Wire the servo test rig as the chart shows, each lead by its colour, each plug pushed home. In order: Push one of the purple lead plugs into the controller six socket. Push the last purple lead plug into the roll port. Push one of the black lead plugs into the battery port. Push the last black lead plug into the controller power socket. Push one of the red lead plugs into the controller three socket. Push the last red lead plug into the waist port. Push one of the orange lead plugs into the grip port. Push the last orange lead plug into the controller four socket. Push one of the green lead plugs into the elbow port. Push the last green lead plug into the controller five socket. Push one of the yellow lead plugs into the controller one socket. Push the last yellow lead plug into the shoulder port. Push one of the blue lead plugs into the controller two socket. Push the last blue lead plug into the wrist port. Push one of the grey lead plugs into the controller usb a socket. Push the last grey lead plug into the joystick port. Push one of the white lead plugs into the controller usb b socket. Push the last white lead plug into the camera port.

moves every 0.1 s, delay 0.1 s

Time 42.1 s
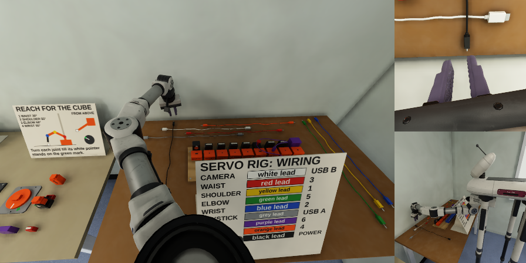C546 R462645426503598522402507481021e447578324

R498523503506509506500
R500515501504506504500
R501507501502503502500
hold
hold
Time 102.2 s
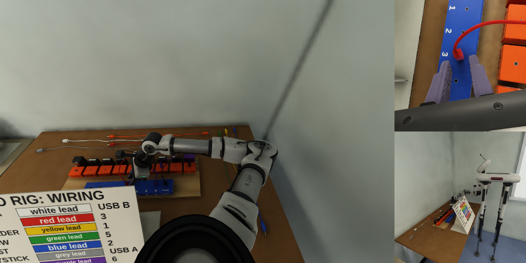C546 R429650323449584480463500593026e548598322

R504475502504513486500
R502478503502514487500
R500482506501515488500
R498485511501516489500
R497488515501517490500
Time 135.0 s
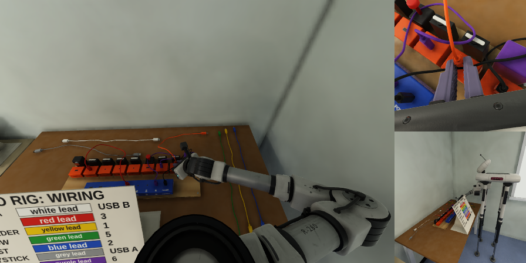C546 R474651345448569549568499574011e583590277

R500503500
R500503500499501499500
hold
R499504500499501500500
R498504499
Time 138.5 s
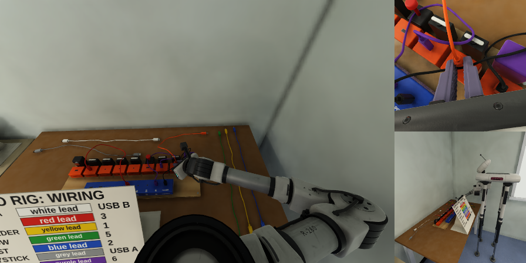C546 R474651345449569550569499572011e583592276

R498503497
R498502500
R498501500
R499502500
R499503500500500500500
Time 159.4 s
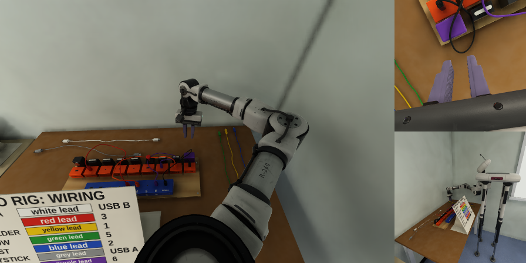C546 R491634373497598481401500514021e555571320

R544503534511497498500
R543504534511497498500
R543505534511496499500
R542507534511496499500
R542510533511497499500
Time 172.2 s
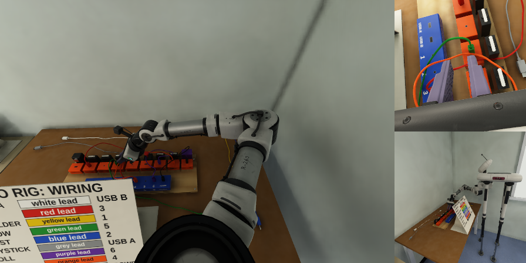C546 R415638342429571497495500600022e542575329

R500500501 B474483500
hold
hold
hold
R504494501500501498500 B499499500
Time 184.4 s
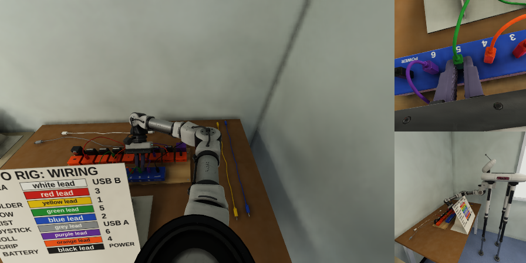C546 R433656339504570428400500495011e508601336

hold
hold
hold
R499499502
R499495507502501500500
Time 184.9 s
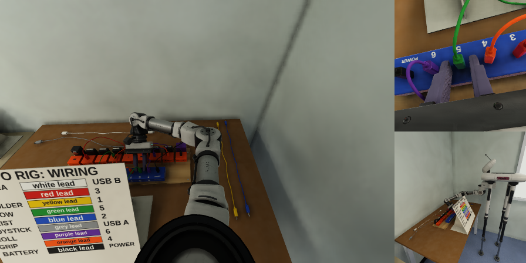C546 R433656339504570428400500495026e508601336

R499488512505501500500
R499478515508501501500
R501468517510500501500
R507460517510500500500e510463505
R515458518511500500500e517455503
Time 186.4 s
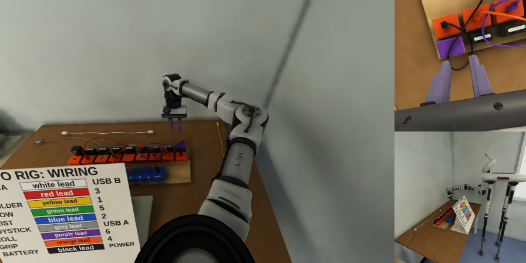C546 R475633381500596473400499498026e535573331

R544503535512501500500
R544504535511501500500
R544505536511500500500
R544506536511500499500
R544506535511501499500
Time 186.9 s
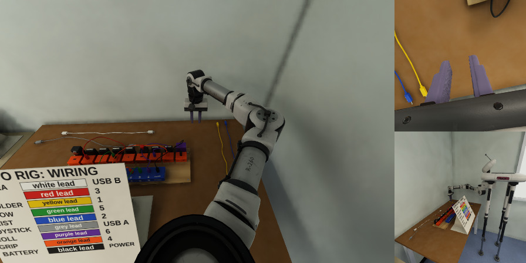C546 R499635401500600494400499498026e544573327

R544507535512501500500
R544509535512500500500
R543512535511500500500
R540518532511501500500
R534524528512501500500
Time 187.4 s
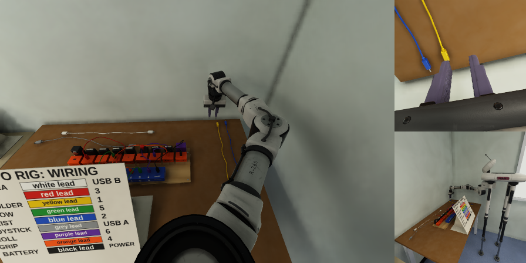C546 R522640419500599514400500499026e548576325

R523528519512500500500
R511529510511500500500
R503524504509501500500
R500516501507501500500
R500508500504500500500
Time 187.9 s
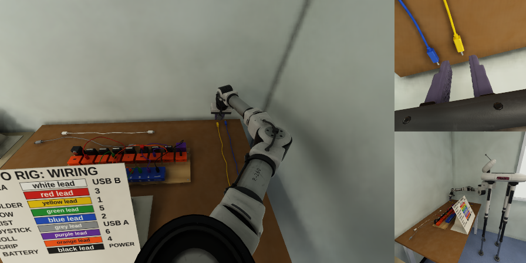C546 R531654427500595532400500500026e552585321

hold
hold
R499501500501500500496
R500504502504500500500
R501508504508500500500
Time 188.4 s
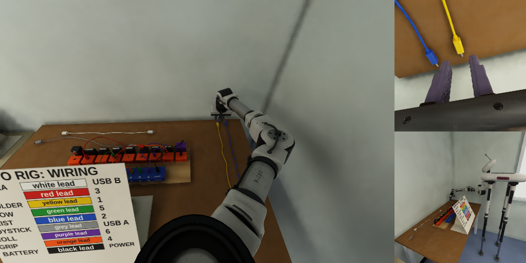C546 R531655427500594535400500499026e554586320

R501511506513500500506
R500511505517500500500
R500510504518500500500
R500511503517500500500
R500512503517500500500
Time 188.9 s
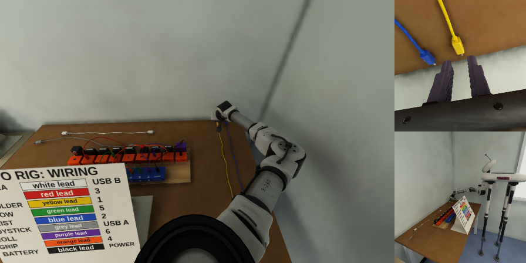C546 R531661429500581559400500499022e561591313

R500512501517500500500
R500511500515500500500
R500510500511500500500
R500506500506500500500
R500502500
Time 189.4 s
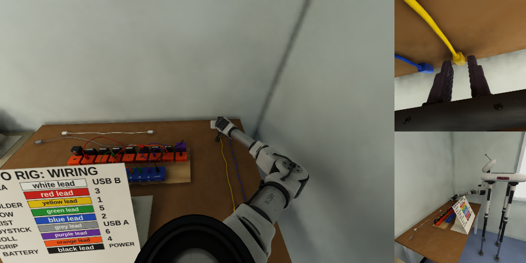C546 R531666430499564577400500499022e565604304

hold
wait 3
R501501501
hold
hold
hold
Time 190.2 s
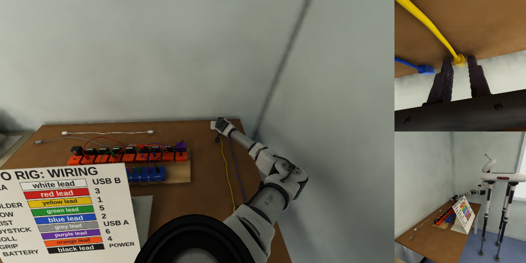C546 R531667430500563578400500499022e564605304

R501500500500500500478
hold
hold
hold
hold
hold
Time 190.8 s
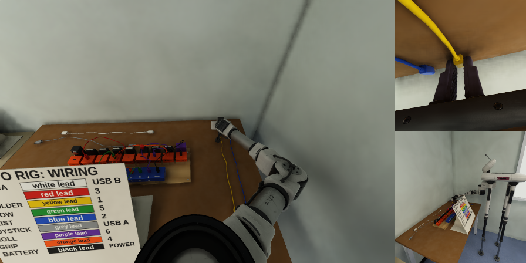C546 R531667430500563578400500499011e564605304

R499498500
R499492500499500500500
R500484500497500500500
R500474500493501500500
R499465498488501500500
R494456492486501500500e501457510
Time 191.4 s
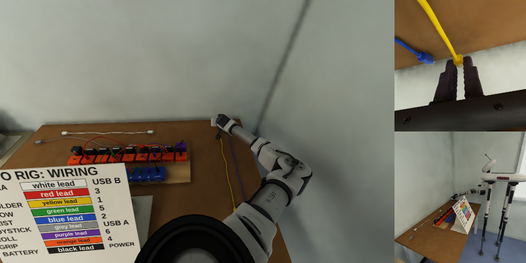C546 R531660430500567574400500500011e565598306

R488452485486501500500e501459506
R481457475486501501500
R476466467486501501500
R472476460486501500500
R469484456486501500500
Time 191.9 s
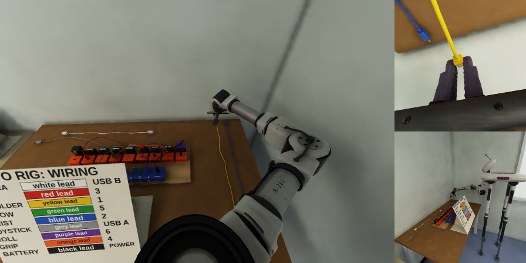C546 R524638420501583556400500502011e566577309

R468490454486502501500
R468494454486502501500
R468495455486502501500
R467495454486502501500
R467495454486503501500
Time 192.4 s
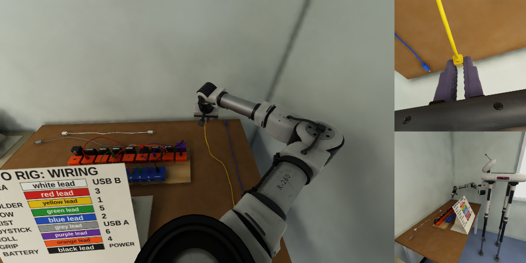C546 R507632396502594534400500505011e566567309

R467495454486503501500
R467494454486503501500
R467495454486504502500
R466495455487504502500
R464495456487504502500
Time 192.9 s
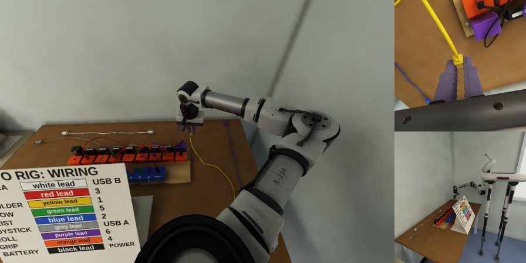C546 R490629371501600509401500511011e562563312

R461496459487504502500
R458497463487504502500
R453498468487505503500
R450499473487506503500
R448500479487506503500
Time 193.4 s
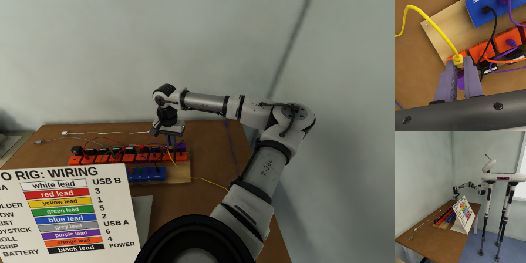C546 R468627350497599486402500519011e552563320

R447501484488506503500
R445502489489506504500
R444502493489507504500
R444502495490508504500
R445503495491508504500
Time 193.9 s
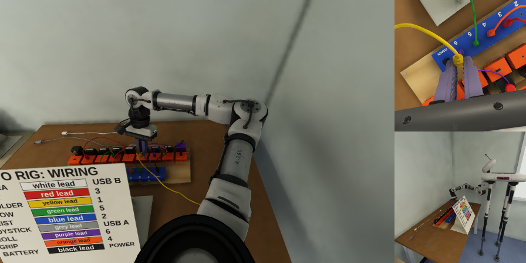C546 R439627342489593465405500530011e531570333

R445504495491509504500
R444505495491510504500
R445509495492510504500
R448514496494511505500
R455524496495512505500
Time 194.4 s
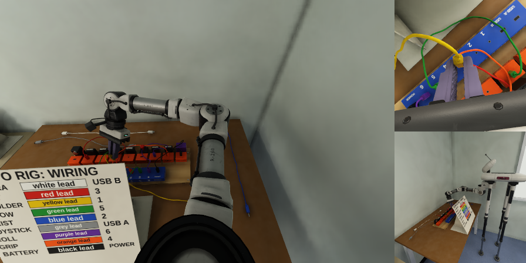C546 R410630339477585453411501546011e509578339

R464533497495512504500
R479536499496512504500
R492534501497512503500
R499525501498510502500
R501517500499506501500
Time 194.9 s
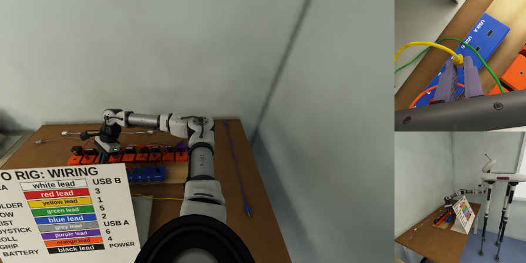C546 R394646337461579452423500564011e502591338

R501508500
hold
hold
R500501500
R500503500
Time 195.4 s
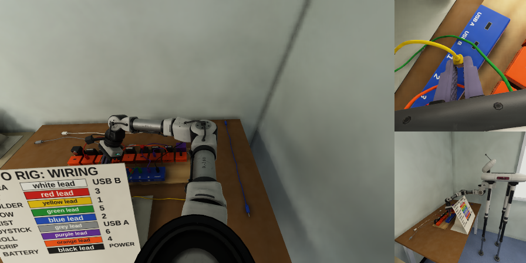C546 R394650337458578454426500568011e504594338

R500505500
R501505500
R500506499
R500506500
R500506500
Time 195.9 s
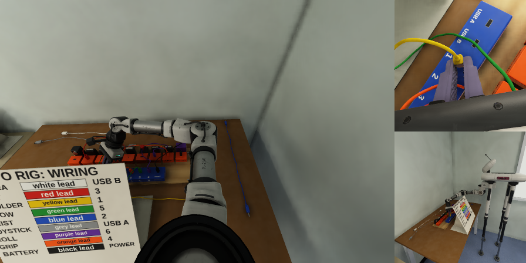C546 R394653337458578453426500568011e504595337

R501506501
R501507501
R500508501
R500508501
R500510501
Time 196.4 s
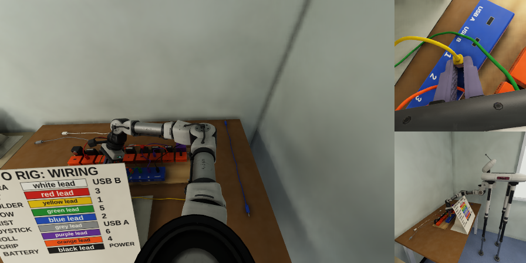C546 R393655337457577453426500567011e504597337

R501511501
R501510501
R500512501
R500501501500500499500
R500500501501500499500
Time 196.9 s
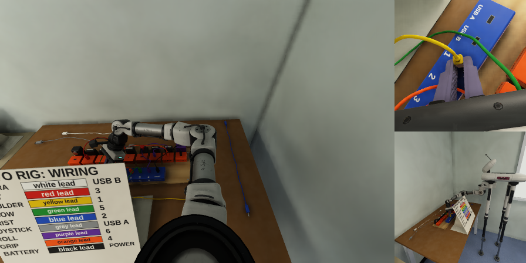C546 R393656338457577452426500567011e503598337

hold
hold
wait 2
R500500501501500500514
R500500501501500499510
hold
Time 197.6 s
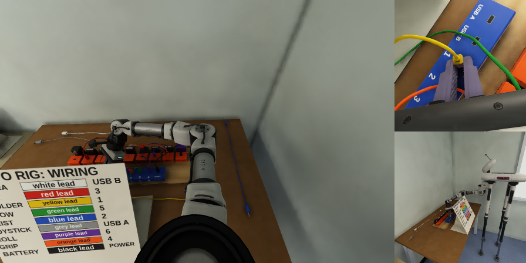C546 R394656337457577453426500567011e504598337

hold
R501498501
R504492504501501499500
R507485507502503496500
R510476510503506492500
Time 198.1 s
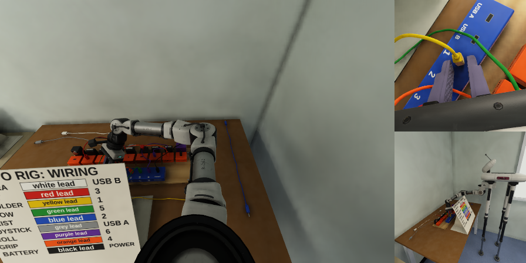C546 R394655338458578454426500568021e504596337

R512467509504508489500
R516459503505509487500
R523459496505509487500
R536472489505509487500
R547486484504509487500
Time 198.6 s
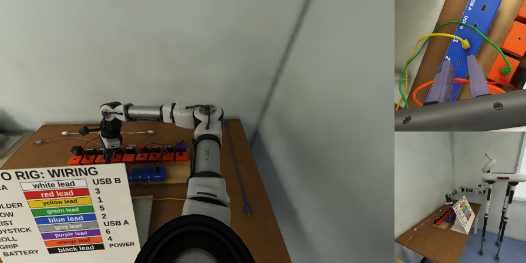C546 R403637340469589466438508578021e508576339

R553494482504509487500
R554498482504509487500
R553500481504509486500
R553500481505509486500
R553500481505509487500
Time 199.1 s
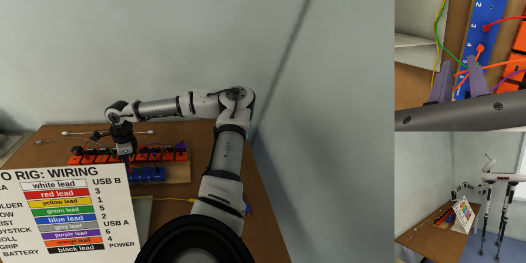C546 R430633331486597479455513589021e526559333

R554500481504509487500
R554501482504508487500e527488483
R553501482504508486500e530504486
R553501482504509486500e529504485
R553502482504509487500e527507484
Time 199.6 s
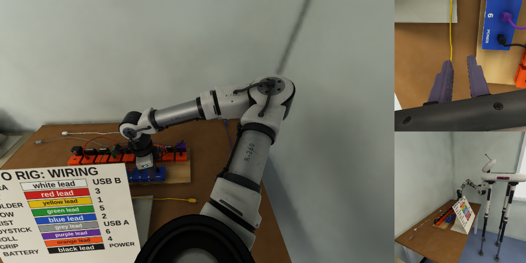C546 R459633321507599488474513596021e541550324

R552506482505509487500e525506484
R549514483505509487500
R542526486505509486500
R531534489504509486500
R516536494504509487500
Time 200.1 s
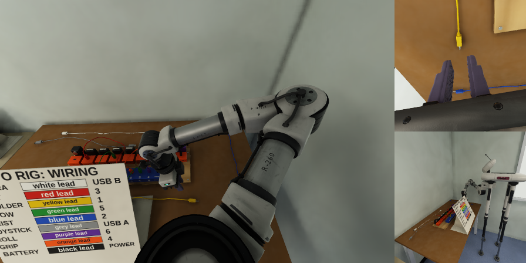C546 R485639313530595494494508600021e552550317

R505532498504509488500
R501523500504507490500
R500514500503504492500
R500507499502502496500
R499502500
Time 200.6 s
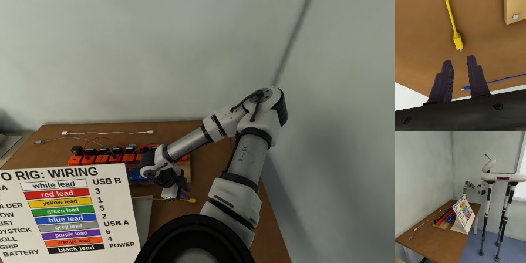C546 R490654311548588495509500600021e539558327

hold
hold
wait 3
R499501500
hold
hold
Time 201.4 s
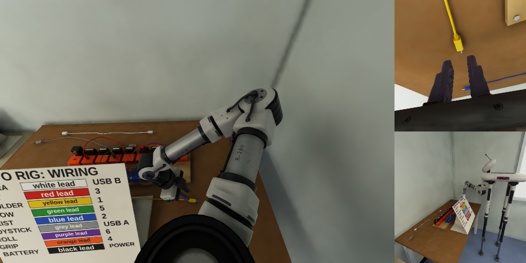C546 R489655311548587496509499600021e538558328

R505506499499500496500
R510513499499500491500
R511521499498500487500
R511526499498500485500
R507523499499500486500
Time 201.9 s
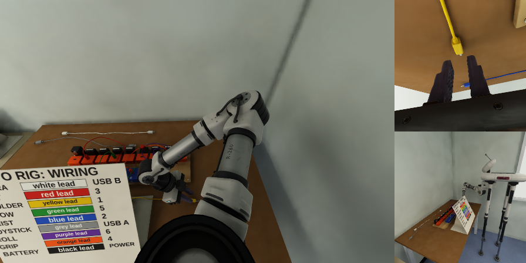C546 R493661310560579494510500600021e532563332

R502516499499500489500
R500508499500500494500
hold
hold
hold
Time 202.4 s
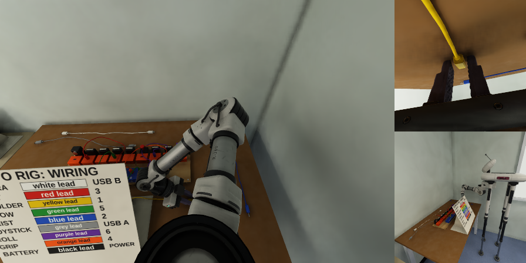C546 R495667310571571494509500600021e522571336

R500500500500500500479
hold
hold
hold
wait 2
R500496500500500501500
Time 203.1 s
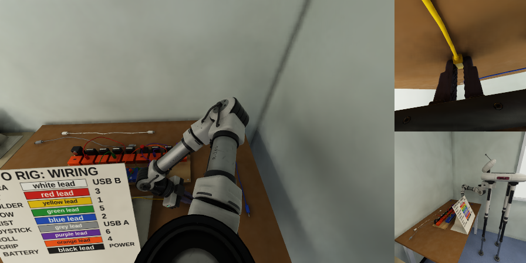C546 R495667310571571494509500600011e522571336

R500488500500502502500e511492497
R500478500500505506500e523483491
R500469501502509511500
R498460501503513513500
R495452502503514514500
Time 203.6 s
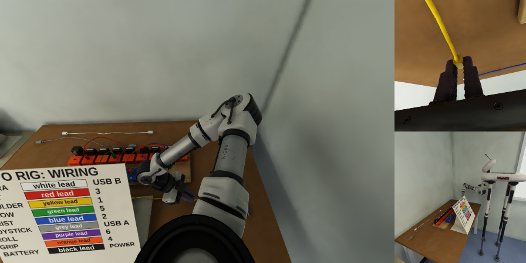C546 R495659310563577490517500599011e531564332

R487450506503513514500
R477453510504513513500
R467462514505513513500e513498489
R458473517505513513500e506515501
R453484519506514513500e494515509
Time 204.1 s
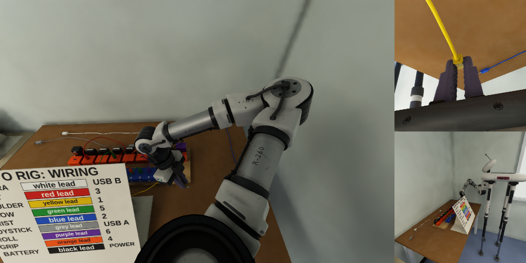C546 R485634314538591484540499592011e547549320

R449492521507514512500
R448497521508513512500
R448499521509513512500
R448500522509513512500
R448501522510513512500
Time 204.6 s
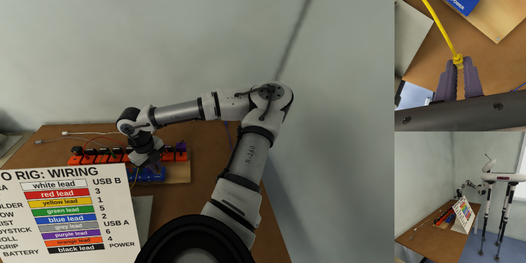C546 R459629325513599490562499579011e539553326

R448501522511513511500
R448500521511513511500
R448500521512513510500
R448501521512514509500
R448501522513514509500e460502510
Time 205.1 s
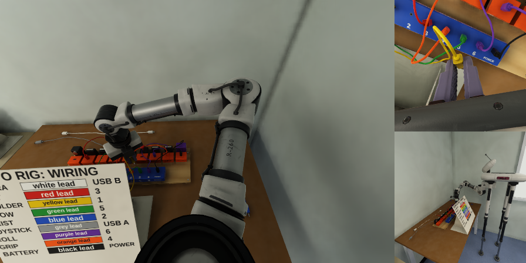C546 R431629336494599508579500561011e523554333

R448500522513513508500e458504509
R448501521513513507500e454503507
R448501521514513507500e450502504
R448504521514513506500e446503501
R449509521514513505500
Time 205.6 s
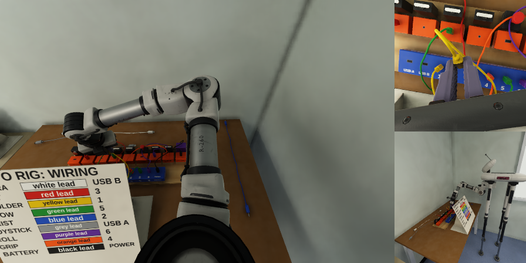C546 R403630348485593534592500540011e499555337

R453518519515513504500
R459528517515513504500
R471534512516513503500
R486535506516513502500
R495530501513511502500
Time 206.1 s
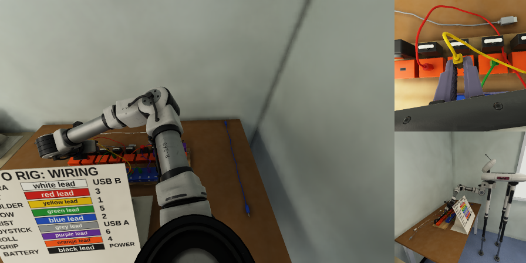C546 R381641357490580559599500516011e471564334

R499522500508507501500
R500513500504504500500
hold
hold
R500500500
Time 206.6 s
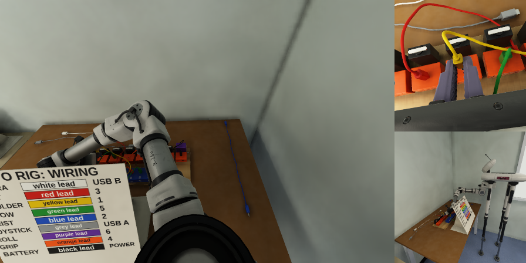C546 R379650357497571570600500504011e462571331

hold
R500502500
R500504499
R499505499
R499506499
R500506500
